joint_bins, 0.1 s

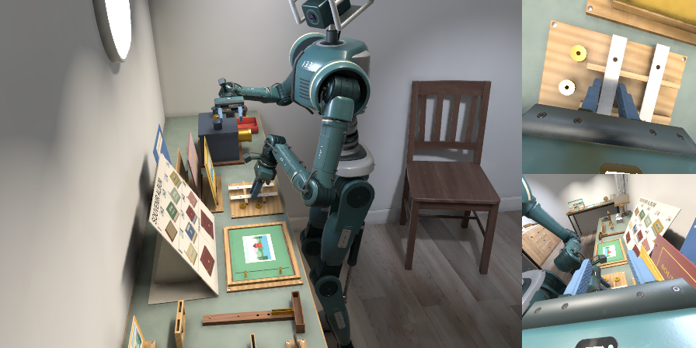R joints 18 44 -23 115 -62 61 -63, 379 -81 276, -1 99 -17, 100 1 0, 60. L joints 16 22 -67 119 0 -95 70, 320 46 24, 42 0 -91, 1 -100 1, 28. Torso joints 496. Base. Camera 402 1633 909, -6 -89 -45, -99 9 -5

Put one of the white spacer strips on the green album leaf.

128 128 128 128 128 128 128 139 128 128 128 128 128 128 128 0 128 128 128 128
